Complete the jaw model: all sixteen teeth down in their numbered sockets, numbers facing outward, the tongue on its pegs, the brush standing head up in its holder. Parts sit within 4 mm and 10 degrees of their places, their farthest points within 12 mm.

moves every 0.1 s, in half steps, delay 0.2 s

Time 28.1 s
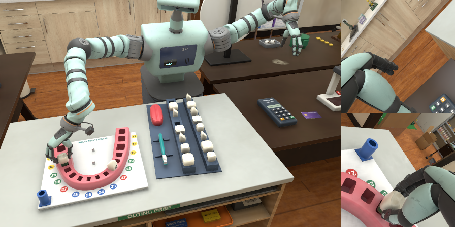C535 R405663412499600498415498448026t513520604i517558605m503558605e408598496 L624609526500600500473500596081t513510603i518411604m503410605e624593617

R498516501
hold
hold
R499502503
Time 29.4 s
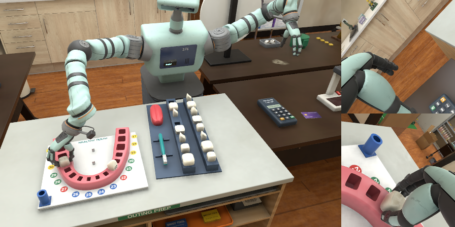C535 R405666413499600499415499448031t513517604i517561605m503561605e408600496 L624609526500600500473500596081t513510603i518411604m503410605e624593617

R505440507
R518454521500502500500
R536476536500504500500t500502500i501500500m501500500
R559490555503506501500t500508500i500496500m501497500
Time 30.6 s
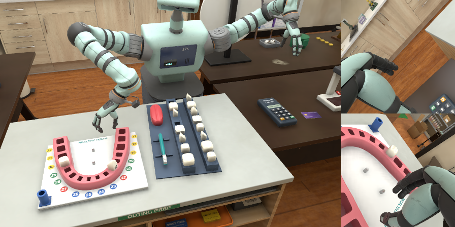C535 R441654446498600501409498459037t513515604i518564605m504564605e409585502 L624609526500600500473500596081t513510603i518411604m503410605e624593617

R592498590504510501500
R592498590504510501500
R591498590506510500500
R591498590506508498500
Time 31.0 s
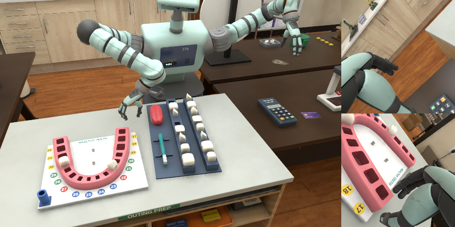C535 R461654466497600503406498465037t513515604i518564605m504564605e420581498 L624609526500600500473500596081t513510603i518411604m503410605e624593617

R592500588506508498500
R592500588506510500500
R592498590506510500500
R592498590506510498500
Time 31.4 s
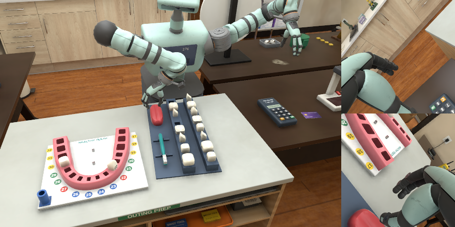C535 R481654485497600506404499471037t513515604i518564605m504564605e437580493 L624609526500600500473500596081t513510603i518411604m503410605e624593617

R592498590506510498500
R591500590506510498500
R587500587506510498500
R577504576504508499500
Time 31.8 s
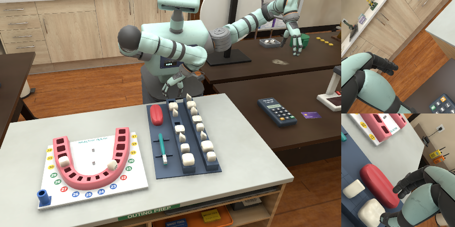C535 R502654505497600509402499478037t513515604i518564605m504564605e458584491 L624609526500600500473500596081t513510603i518411604m503410605e624593617

R561510561504506499500
R538516539
R518516521503502497500
R505510509
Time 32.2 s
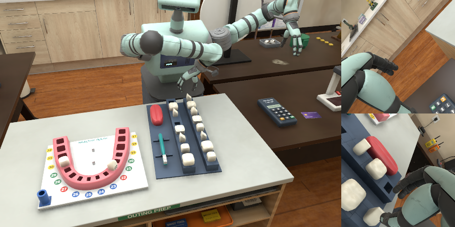C535 R517656520497599511401499484037t513515604i518564605m504564605e478590494 L624609526500600500473500596081t513510603i518411604m503410605e624593617

hold
hold
hold
hold
hold
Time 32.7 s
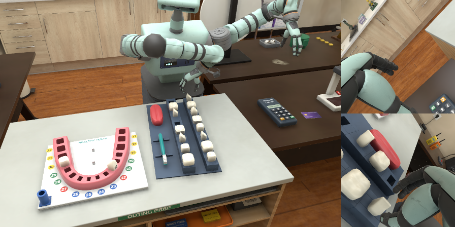C535 R519658521498599512401500484037t513515604i518564605m504564605e480593494 L624609526500600500473500596081t513510603i518411604m503410605e624593617

R496498499
hold
R496498501
hold
hold
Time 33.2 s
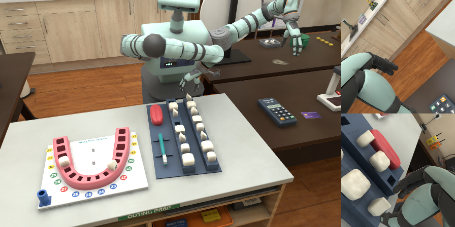C535 R519658521498599512401500484037t513515604i518564605m504564605e480593494 L624609526500600500473500596081t513510603i518411604m503410605e624593617

R497512503
R497526503498502501500t500503500i500498500m500497500
R496536501t500505500i500495500m500495500
R496540501500500500500m500495500
R497530503t500504500i500496500m500495500
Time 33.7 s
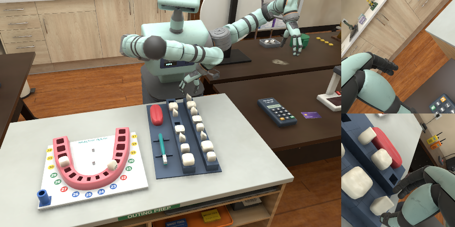C535 R519661521498599512401500485036t513515604i518564605m504563605e481595493 L624609526500600500473500596081t513510603i518411604m503410605e624593617

R497518503t500504500i500496500m500495500
R498508501t500504500i500496500m500495500
Rt500504500i500496500m500495500
Rt500504500i500495500m500497500
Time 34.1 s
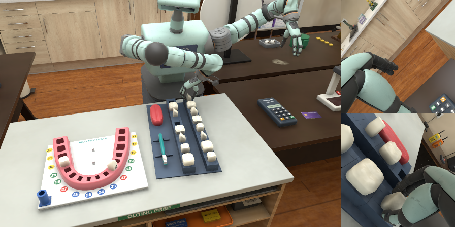C535 R518669521498599512401500485025t513520604i517559605m504557605e482600492 L624609526500600500473500596081t513510603i518411604m503410605e624593617

Rt500499500m500501500
Rt500504499i500499499m500498499
Rt501510497i500496498m500496498
Rt501517495i500492497m500494498
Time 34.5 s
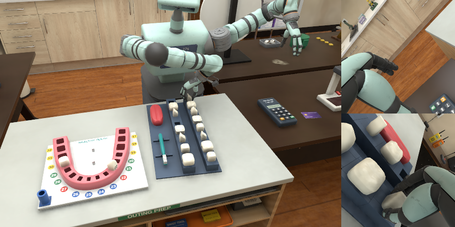C535 R519669521498599512401500485021t513521605i518555606m504555606e482600492 L624609526500600500473500596081t513510603i518411604m503410605e624593617

R497488503t501517495i500491497m500494498
R497474503
R498448501
R496424499500502500500
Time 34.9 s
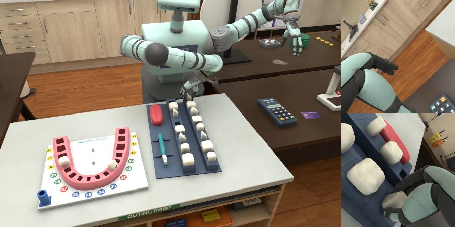C535 R519668521498599512401500485018t513524604i518555605m503554605e482600492 L624609526500600500473500596081t513510603i518411604m503410605e624593617

R492414495500508500500
R486420486500516500500
R475444467500534500500
R464470449500552500500e435506473
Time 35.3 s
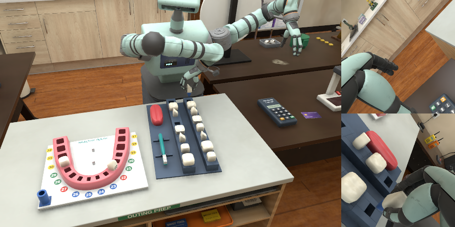C535 R518654521499599512401500487018t513524604i518554605m503554605e478589494 L624609526500600500473500596081t513510603i518411604m503410605e624593617

R455488435501564502500e423526464
R451496429501570502500
R449498429500572500500
R449498429500574500500
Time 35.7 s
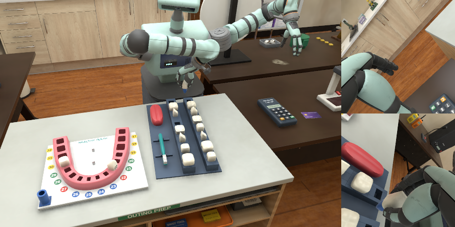C535 R511646510503599512403500524018t513524604i518554605m503554605e464589490 L624609526500600500473500596081t513510603i518411604m503410605e624593617

R449498429498574501500
R451498429498574501500
R451498429500574500500
R450498427500574500500
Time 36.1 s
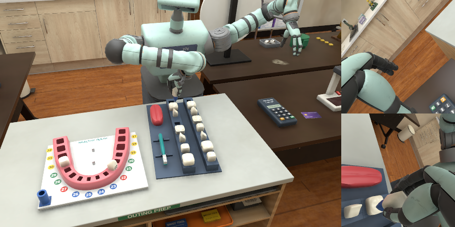C535 R500646493509599508432500573018t513524604i518554605m503554605e444595485 L624609526500600500473500596081t513510603i518411604m503410605e624593617

R450498427500574500500
R451498429500574500500
R451498431500574500500
R451496431498574501500
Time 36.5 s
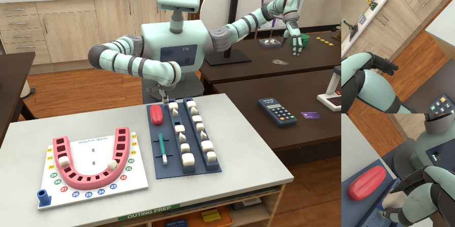C535 R490646476512599503483499599018t513524604i518554605m503554605e428601486 L624609526500600500473500596081t513510603i518411604m503410605e624593617

R451496429498574501500
R451498429500574500500
R452498428500574500500
R452498428498574501500
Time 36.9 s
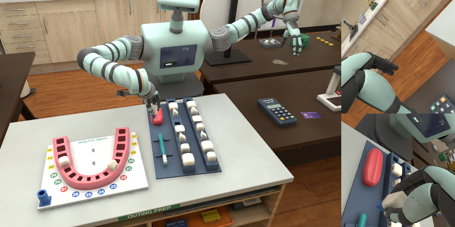C535 R479646459512599496540499592018t513524604i518554605m503554605e416605490 L624609526500600500473500596081t513510603i518411604m503410605e624593617

R453498430498574501500
R453496430498574501500
R452496428498574501500
R454498427498574501500
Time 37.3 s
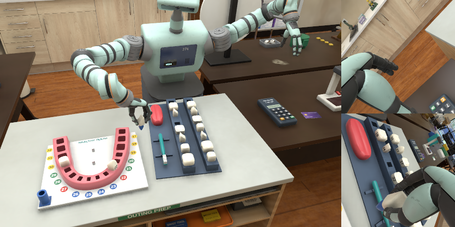C535 R468646443507599491584499555018t513524604i518554605m503554605e409608493 L624609526500600500473500596081t513510603i518411604m503410605e624593617

R454496427498574501500
R456496427498576501500
R457498428498574501500
R457498428498574501500
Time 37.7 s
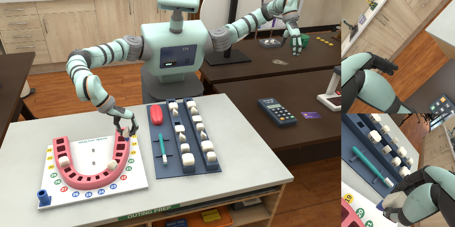C535 R457646426500599489600500500018t513524604i518554605m503554605e406609495 L624609526500600500473500596081t513510603i518411604m503410605e624593617

R458496432498570501500
R465496440498560501500
R476500458498544501500
R487504475496528501500
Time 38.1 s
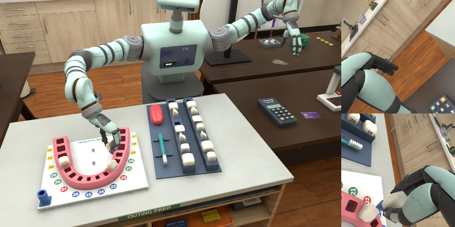C535 R447646409495599491584500446018t513524604i518554605m503554605e408609493 L624609526500600500473500596081t513510603i518411604m503410605e624593617

R494510489497514503500
R499514498
R501510502
hold
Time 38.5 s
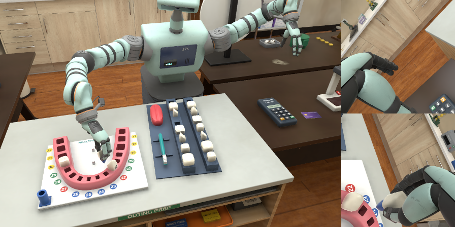C535 R443648402492599491569499427018t513524604i518554605m503554605e410609492 L624609526500600500473500596081t513510603i518411604m503410605e624593617

hold
hold
Rt502515495m501493497
hold
R501496504
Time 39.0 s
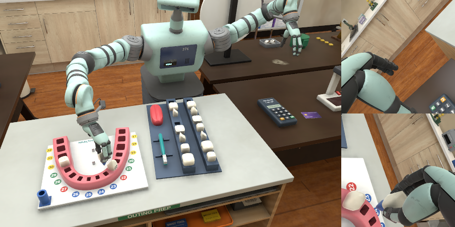C535 R443649402491599491569500428018t513524604i518554605m503554605e410610492 L624609526500600500473500596081t513510603i518411604m503410605e624593617

hold
hold
R499506504497498499500
R498516505
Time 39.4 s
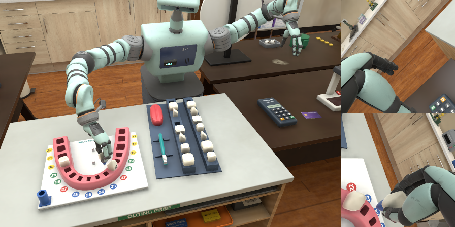C535 R443649402491599491569500428018t514524604i518554605m504554605e410610492 L624609526500600500473500596081t513510603i518411604m503410605e624593617

R497532503498498501500
R499544503498498501500
R499548503
R499546503
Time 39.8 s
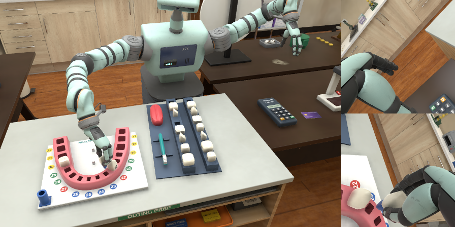C535 R443655403491599489570498429018t514524604i518554605m504554605e409612492 L624609526500600500473500596081t513510603i518411604m503410605e624593617

R501536504
R501526504
R499520503
R499516503
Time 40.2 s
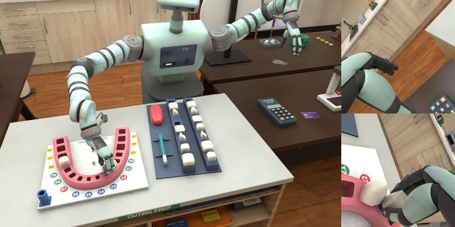C535 R443664403492599489570498429018t514523604i518554605m504554605e408617492 L624608526500600500473500596081t513510603i518411604m503410605e624593617

hold
R499502503
hold
hold
